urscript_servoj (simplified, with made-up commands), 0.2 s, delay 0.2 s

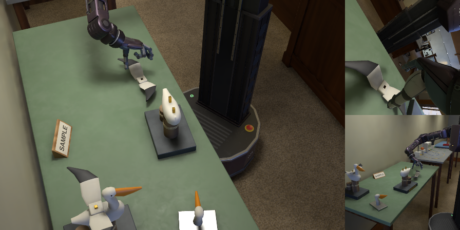R joints 73 41 -101 86 125 -73 -131, 405 -106 892, 6 31 -95, -92 39 7, 81, tips 12 -8 104, 20 87 105, 5 88 105, -9 33 58, -18 32 51. Torso joints 731. Base. Camera 1177 663 1875, -51 -40 -76, -62 79 0
servoj([1.2710, 0.7231, -1.7541, 1.5014, 2.1772, -1.2741, -2.2834])
rq_move(0)
set_thumb([0.012, -0.008, 0.104])
set_index([0.020, 0.087, 0.105])
set_middle([0.005, 0.088, 0.105])
set_ring([-0.009, 0.033, 0.058])
set_little([-0.018, 0.032, 0.051])
set_torso([0.731])
set_base([0.000, 0.000, 0.0000])

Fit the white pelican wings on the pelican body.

servoj([1.1849, 0.6624, -1.7486, 1.4042, 2.1417, -1.2303, -2.3371])
rq_move(96)
set_thumb([0.012, 0.010, 0.105])
set_index([0.020, 0.072, 0.105])
set_middle([0.005, 0.072, 0.105])
set_ring([-0.009, 0.034, 0.055])
set_little([-0.018, 0.033, 0.050])
set_base([0.000, 0.000, 0.0001])
